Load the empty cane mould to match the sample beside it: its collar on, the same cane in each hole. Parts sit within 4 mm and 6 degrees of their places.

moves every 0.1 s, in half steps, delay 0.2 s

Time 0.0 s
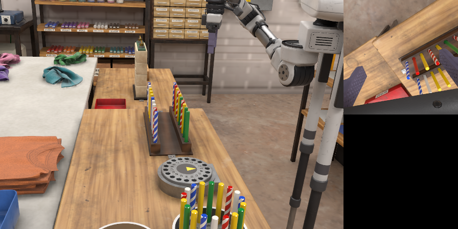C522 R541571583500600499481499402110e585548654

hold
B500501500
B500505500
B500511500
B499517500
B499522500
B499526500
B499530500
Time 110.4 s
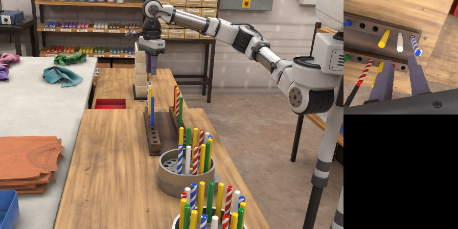C522 R484598584500600500442501581022e571561587

R494558509
R498548501
R500532500
R500514500
hold
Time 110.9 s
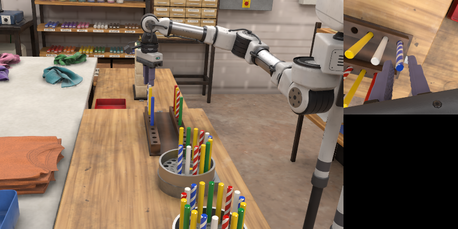C522 R482611588500600500439500579022e572567589

hold
hold
hold
R502500499
hold
hold
hold
R500500500500500500478
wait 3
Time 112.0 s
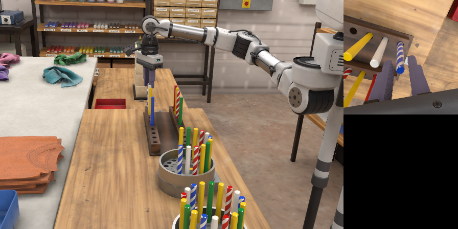C522 R483611588500600500439500579022e572567589

hold
hold
R500484500
R500454500
R500424497
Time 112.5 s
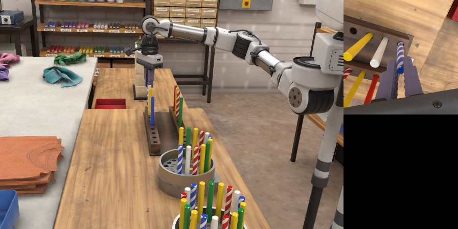C522 R483611588500600500439500579010e572566589

R500402497
R500390497
R500386497
R502390486
R507398470
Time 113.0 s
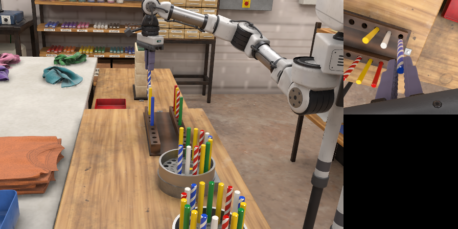C522 R483585587500600500439500579010e569554583

R513412448
R519430426
R522448406
R523464395
R525474391
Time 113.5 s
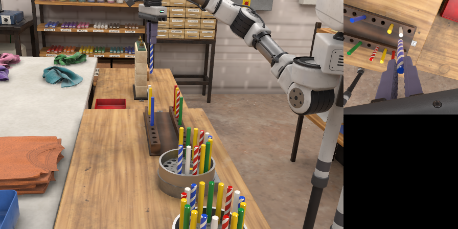C522 R486564574499600500439499579010e569543577

R525480391
R525484391
R525486391
R527490389
R525494388
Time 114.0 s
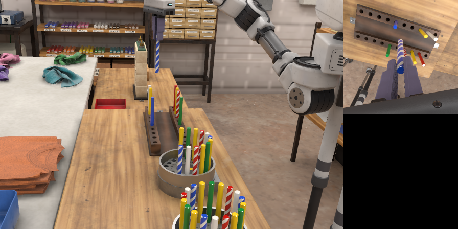C522 R493558545500600501439499579010e570537573

R525498391
R525500391e472494476
R525506391e463502475
R525512391e461502472
R525518391e457504467
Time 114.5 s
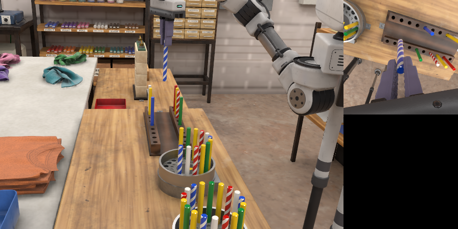C522 R500557515500600500439500579010e564534567

R525524391e443518465
R522538400e443526468
R519552413e441538472
R515568434e452542483
R509584456e468540497
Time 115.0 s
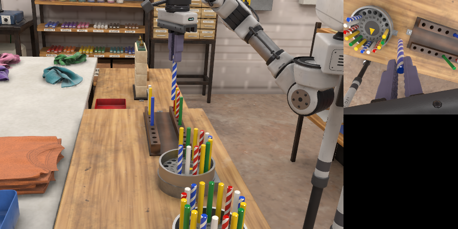C522 R507564487500600500439500579010e550539558

R504598479500500500500
R502608493
R500602500
R498582501
R498552501
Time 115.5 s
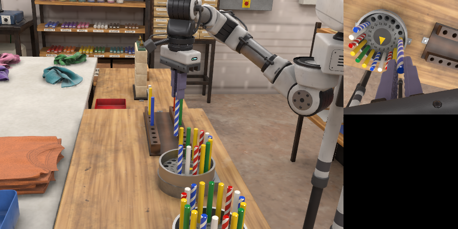C522 R509592479500600500439500579010e544550560

R500522500
hold
hold
R500504500
R498510501
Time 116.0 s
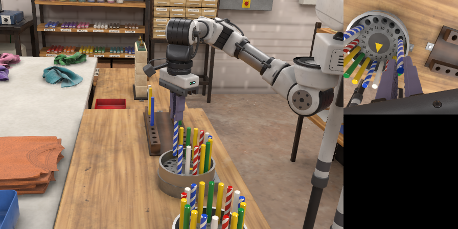C522 R509598479500600500439500579010e544553561

R498520501
R500526500
R500534500
R500540500
R500538500
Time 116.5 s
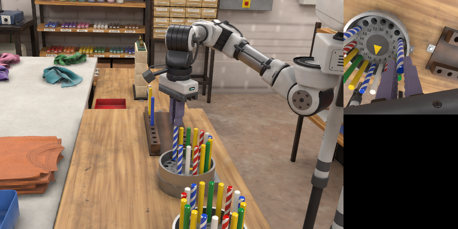C522 R509604479500600500439500579010e543555562

R500528500
R500516500
hold
hold
hold
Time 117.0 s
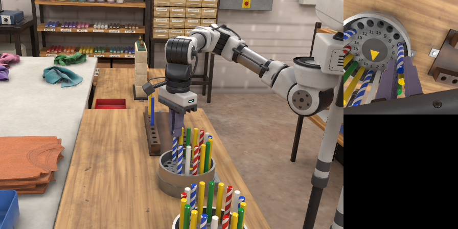C522 R509611479500600500439500579010e542558563

R500500500500500500512
hold
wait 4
R500490500
R500472500
R500462503500498500500
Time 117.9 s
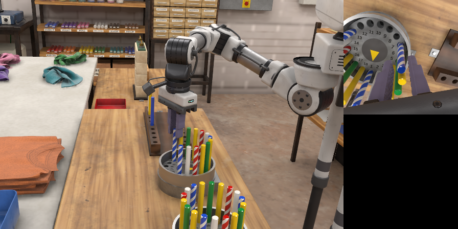C522 R509610479500600500439500579022e542558563

R499460508500496500500
R493464528500494500500
R486472558500492500500
R480480586500492500500
R475486602500492500500
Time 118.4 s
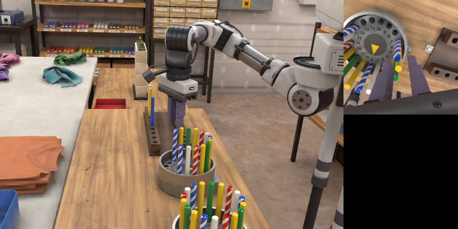C522 R508601483500600500436500577022e546555566

R475490609500490500500
R475494612502490499500e545528549
R475496612502492499500e544520542
R473498611500492500500e554494535
R473500611500490500500e553490530
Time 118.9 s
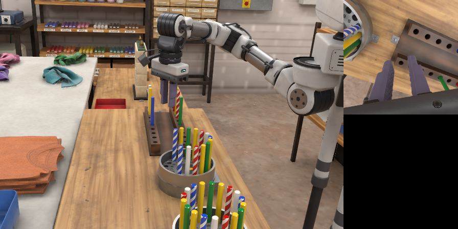C522 R501598511500600500430500571022e559561580

R473500613500490500500
R472502612500490500500
R473504611503492500500
R473504611503492500500e528488511
R473506611500490500500e526484508
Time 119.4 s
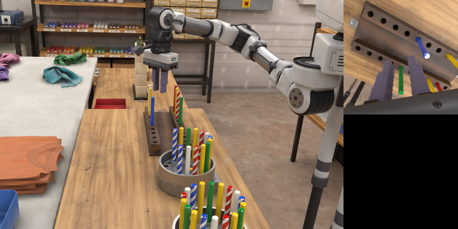C522 R492598544500600500424500564022e569562586

R475506612500490500500
R473512611500490500500
R475516597501492502500
R483520573501492502500
R489526546503492500500
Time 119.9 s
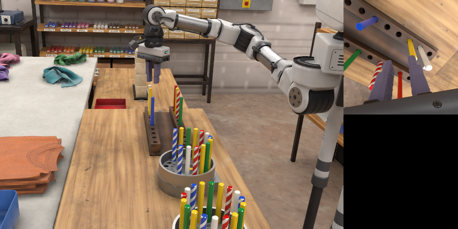C522 R486600571500600499419501558022e572562588

R493532520502492499500
R498536504500494500500
R500538500
R500530500
hold
